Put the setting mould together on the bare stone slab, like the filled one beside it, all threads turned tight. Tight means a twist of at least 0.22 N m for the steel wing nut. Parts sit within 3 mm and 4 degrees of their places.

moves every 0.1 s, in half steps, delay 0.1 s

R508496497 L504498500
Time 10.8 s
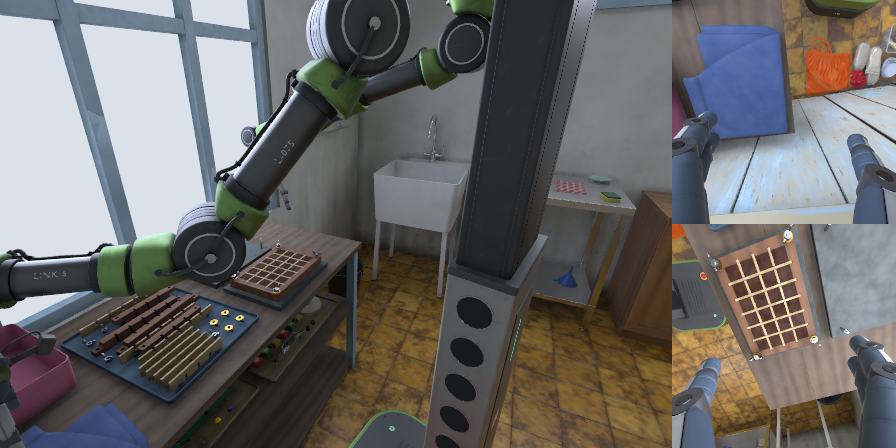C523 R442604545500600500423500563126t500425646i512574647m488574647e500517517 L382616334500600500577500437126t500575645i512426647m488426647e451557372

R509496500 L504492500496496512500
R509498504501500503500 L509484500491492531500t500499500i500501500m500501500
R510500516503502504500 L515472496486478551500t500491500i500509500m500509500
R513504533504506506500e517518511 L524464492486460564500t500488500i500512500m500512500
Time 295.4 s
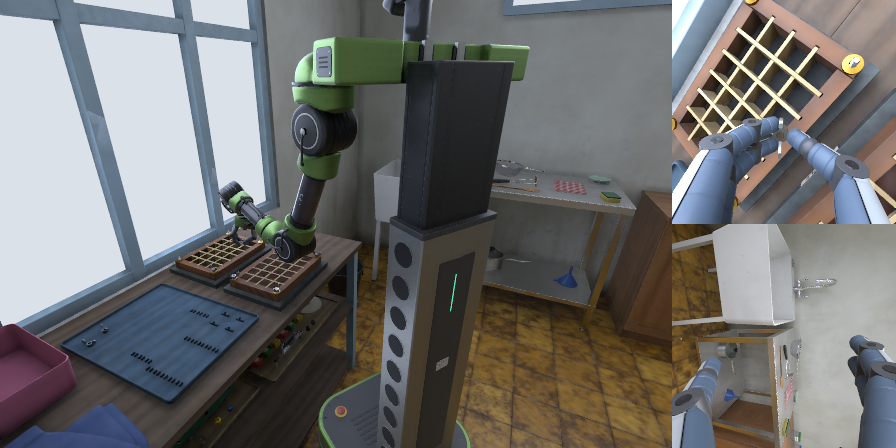C523 R626602642529528592508404527126t500425646i512574647m488574647e592621530 L407651566474594522595522522006t500512646i512488647m488488647e463612492

L544498595473460455500
L529500563471472464500
L513498533478486476500
L506498514
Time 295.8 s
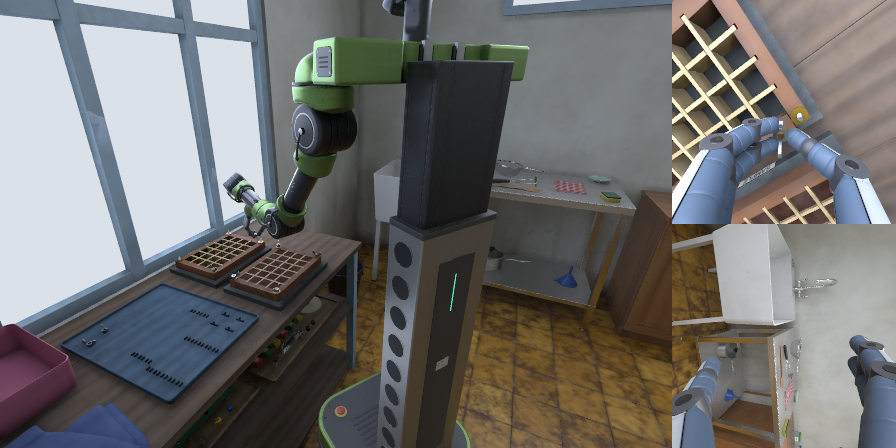C523 R627602642529528592508404527126t500425646i512574647m488574647e592621530 L414652582495600503591503542006t500512646i512488647m488488647e455601507

hold
L501498498
hold
hold
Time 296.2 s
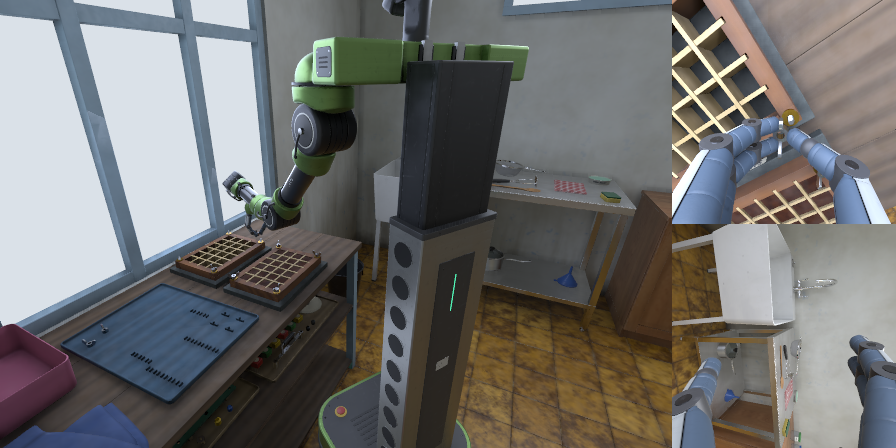C523 R627602642529528592508404526126t500425646i512574647m488574647e592621530 L415652583499600500590501543006t500512646i512488647m488488647e454600508

hold
L505502503
L513506506503500499500
L516510508
L514514507
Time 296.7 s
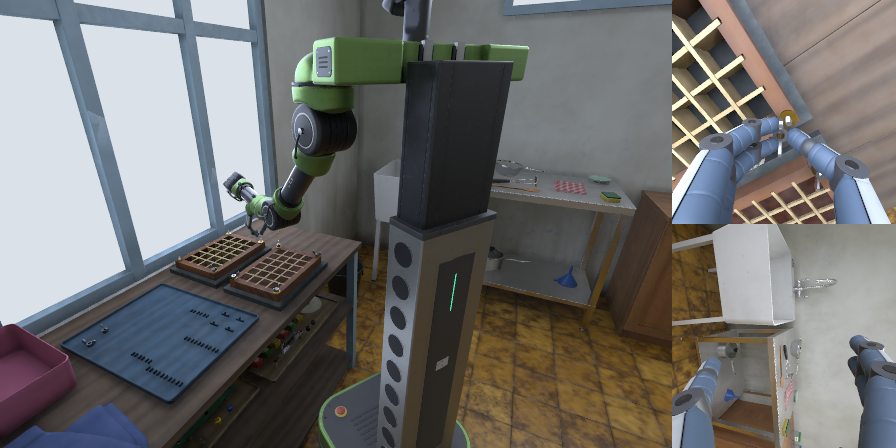C523 R627602642529528592508404527126t500425646i512574647m488574647e592621530 L416653584499600501590501543006t500512646i512488647m488488647e455600508

L511514505
L505514503
L503514499
L501512498
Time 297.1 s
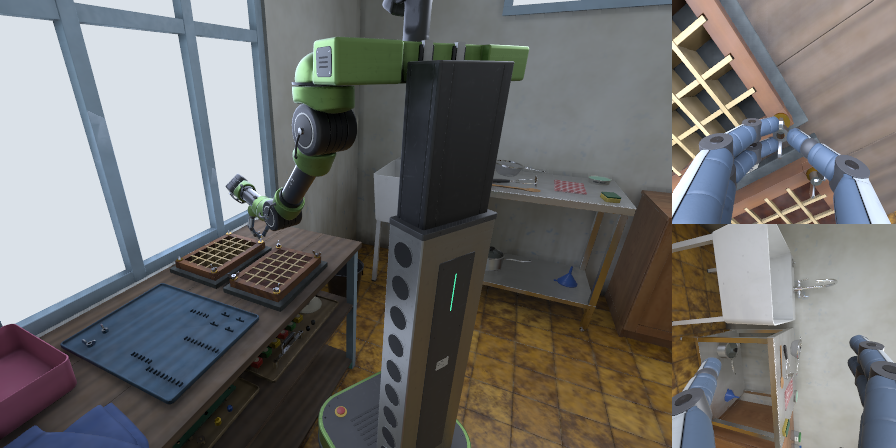C523 R627602642529528592508404527126t500425646i512574647m488574647e592621530 L417655585499600501590500543006t500512646i512488647m488488647e455600508

L501508498
L501506498
L501504498
L501504498
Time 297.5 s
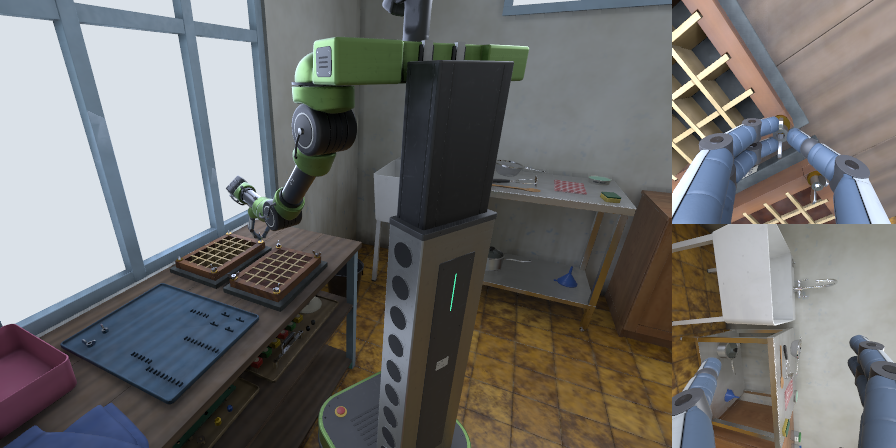C523 R627602642529528592508404527126t500425646i512574647m488574647e592621530 L418657585499600501590500543006t500512646i512488647m488488647e455600508

hold
hold
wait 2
L499502497
L499504497
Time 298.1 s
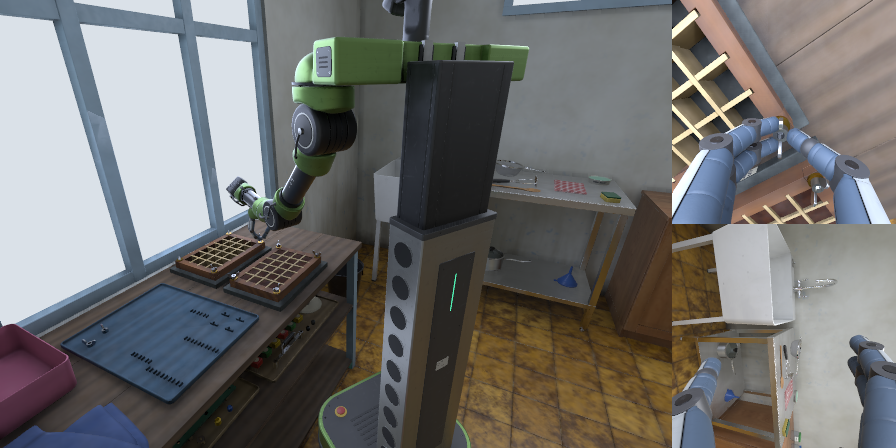C523 R627602642529528592508404527126t500425646i512574647m488574647e592621530 L418657585499600501590500543006t500512646i512488647m488488647e455600508

L499506497
L501506498t500496498
Lt500499500i500502500m500501500
Lt500501500i500499500m500499500
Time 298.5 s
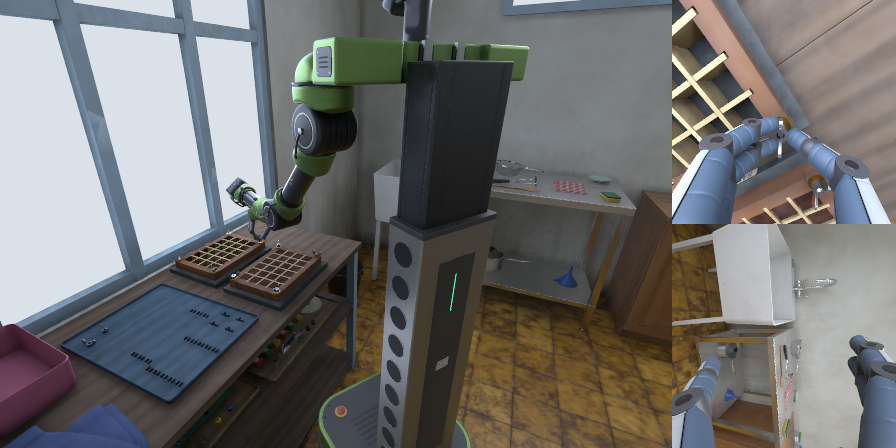C523 R627602642529528592508404527126t500425646i512574647m488574647e592621530 L417658585499600501590500543007t500512646i512488647m488489647e455600508

Lt500502500i500497500m500498500
Lt500503500i500496500m500497500
Lt500504500i500496500m500496500
Lt500508500i500493500m500492500
Li500496499m500494499
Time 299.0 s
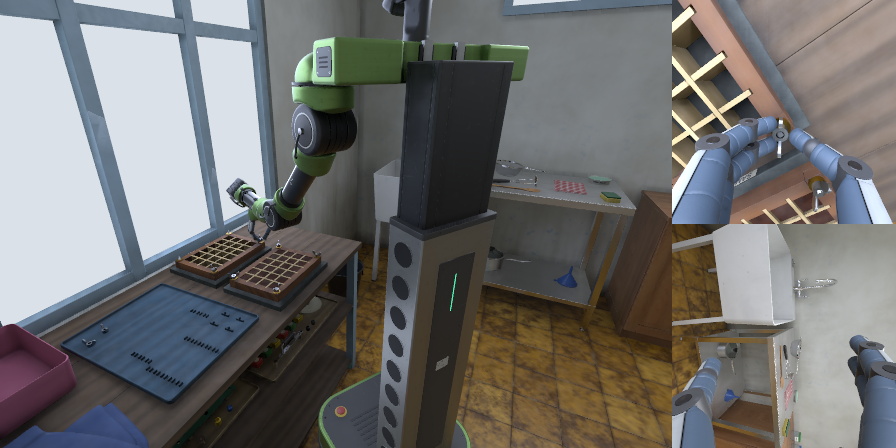C523 R627602642529528592508404527126t500425646i512574647m488574647e592621530 L418659585499600501590500543015t500516646i512483647m488485647e455600508

hold
Lt500501500
hold
hold
L507496477498494499500t500507499i500493500m500493500
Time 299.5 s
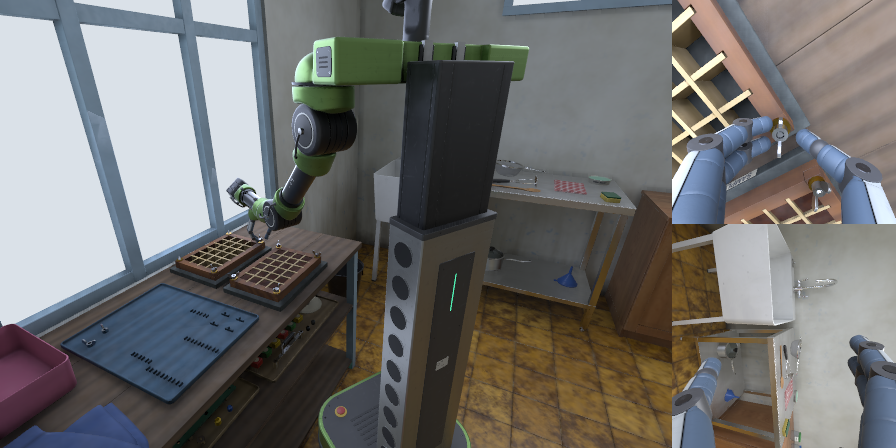C523 R627602642529528592508404527126t500425646i512574647m488574647e592621530 L417659585499600501590500543024t500521646i512480646m488479646e455600508

L510492456499490497500
L496492436
L473492433t500503500
L444494455
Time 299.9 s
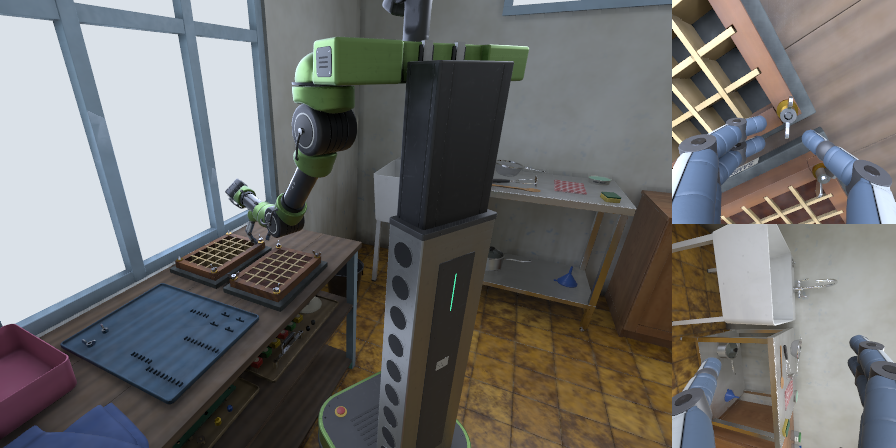C523 R627602642529528592508404527126t500425646i512574647m488574647e592621530 L417658577500600501588500547037t500528645i512473646m488473646e457605502

L427498486
L433500523
L451498550
L483498563
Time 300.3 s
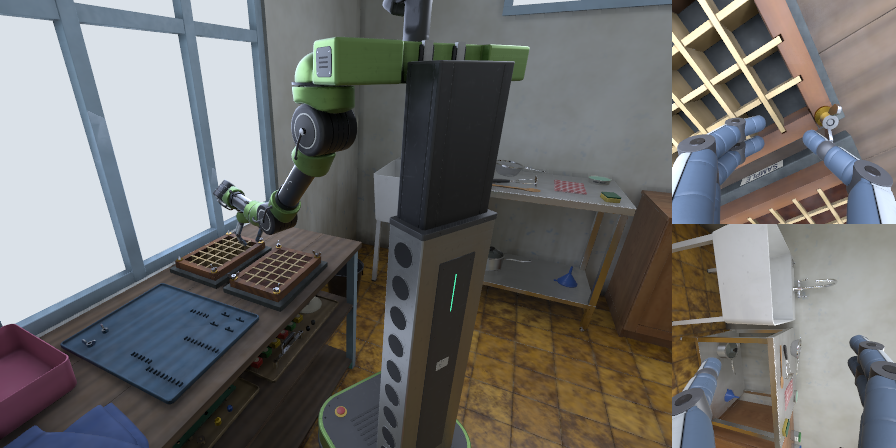C523 R626602642529528592508404527126t500425646i512574647m488574647e592621530 L406658578501600501588499547038t500528645i512473646m488473646e450599506

L511496563
L540496546
L557498526
L562502492
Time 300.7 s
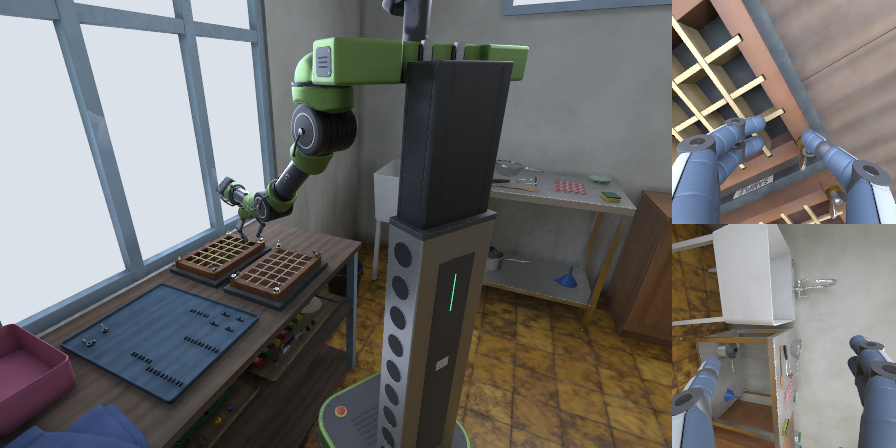C523 R626602642529528592508404527126t500425646i512574647m488574647e592621530 L410657586500600500588500547036t500526645i512473646m488473646e450595512

L553500466t500503501
L526500443
L496498436t500503501
L465500449
